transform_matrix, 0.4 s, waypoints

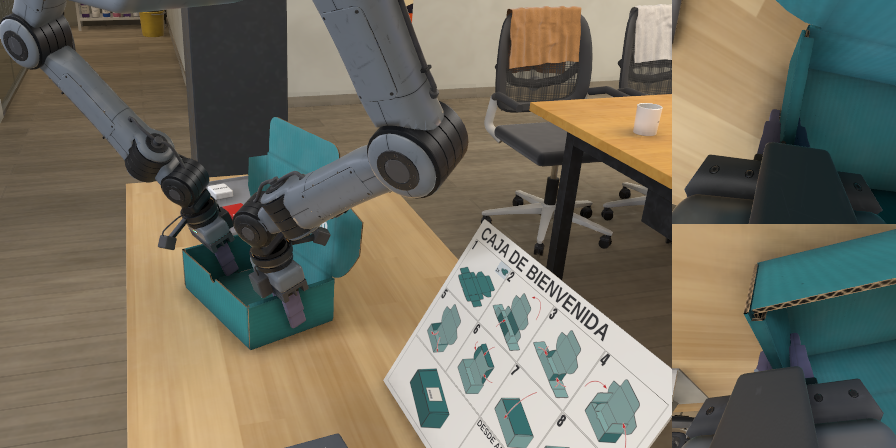R 225 -22 38, 29 0 -96, 13 99 4, 18. L 259 223 24, 36 -4 -93, -13 -99 0, 14. Base. Camera -457 -859 706, 62 66 -42, 74 -68 2
right matrix: -0.947 0.135 0.293 0.225 0.140 0.990 -0.003 -0.022 -0.290 0.038 -0.956 0.038; gripper: 0.018
left matrix: 0.923 -0.131 0.362 0.259 -0.123 -0.991 -0.044 0.223 0.365 -0.004 -0.931 0.024; gripper: 0.014
base: 0.000 0.000 0.000

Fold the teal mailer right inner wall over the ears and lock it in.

right matrix: -0.945 0.142 0.294 0.225 0.137 0.990 -0.039 -0.036 -0.296 0.003 -0.955 0.035; gripper: 0.008
left matrix: 0.920 -0.136 0.369 0.257 -0.126 -0.991 -0.052 0.220 0.372 0.001 -0.928 0.021; gripper: 0.010
